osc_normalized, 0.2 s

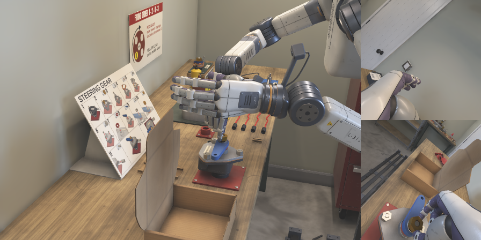R 412 63 150, -1 -1 -100, 5 100 -1, 9, tips 12 30 123, 15 64 125, 7 43 65, -10 40 58, -21 40 53. L 401 467 457, 91 -40 3, -40 -91 -9, 96, tips 15 12 123, 21 -106 124, 4 -106 125, -13 -107 122, -28 -104 102. Base. Camera 199 1282 725, 25 -88 -39, -96 -29 2

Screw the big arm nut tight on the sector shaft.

[0.005, 0.002, -0.004, -0.005, -0.001, -0.544, 1.00, 0.004, 0.007, -0.005, 0.000, 0.000, 0.000, 0.000, 0.006, -0.006, 0.000, 0.000, 0.000, -0.001, 0.001, -0.008, 0.000, 0.000, 0.000, 0.000, 0.000, 0.000, -1.00, 0.000, 0.000, 0.000, 0.000, 0.000, 0.000, 0.000, 0.000, 0.000, 0.000, 0.000, 0.000, 0.000, 0.000, 0.000, 0.000, 0.000, 0.000]
